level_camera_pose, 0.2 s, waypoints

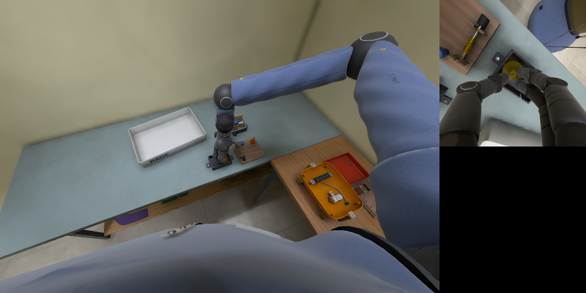R 15 741 428, -2 100 -6, -55 -6 -83, 13, tips 0 -19 176, 15 18 178, -15 16 178. Base. Head 3 57. Camera 1609, 0 84 55, 100 0 0
R504685357498600494445494417013t500500500i500500500m500500500 B500500500 E500500

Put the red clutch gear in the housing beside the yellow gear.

R504682357498600494445494417014m500501500 E501499
